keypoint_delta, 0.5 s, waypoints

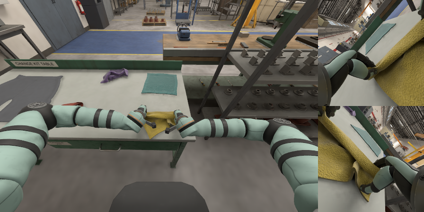R 100 527 349, 0 97 24, -1 -24 97, 46, tips 12 8 104, 17 68 105, 4 65 105. L -85 505 368, 0 96 26, 0 26 -96, 0, tips 13 -35 103, 18 -46 105, 5 -45 104. Base. Head 0 42. Camera 752, 0 76 65, 100 0 0

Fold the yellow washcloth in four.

R500502500500489544501511455t502529496i500479497m500485498 L500500500t504468480i497523487m499512494 B500500500 E499500
